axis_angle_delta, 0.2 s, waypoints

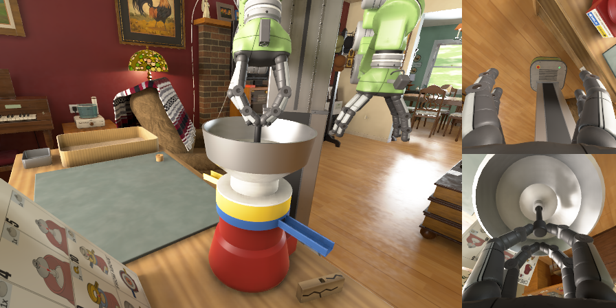R 578 -150 321, 24 4 -97, -10 100 2, 16, tips 18 -14 146, 18 18 146, -18 7 146, -18 -5 147. L 369 123 262, 0 0 -100, 0 -100 0, 126, tips 18 74 147, 18 -74 147, -18 -74 147, -18 74 147. Base. Camera 971 -147 395, -93 -11 -34, -13 99 4

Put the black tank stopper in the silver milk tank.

right position: -0.1 0.0 -0.3; rotation: -0.19 -0.94 0.29 0.1; gripper: 1.7; thumb: 0.0 -0.1 -0.1; index: 0.0 0.0 0.0; middle: 0.0 0.0 -0.1; ring: 0.0 0.0 -0.1
left rotation: -0.04 -1.00 -0.06 0.1
base: 0.0 0.0 0.0
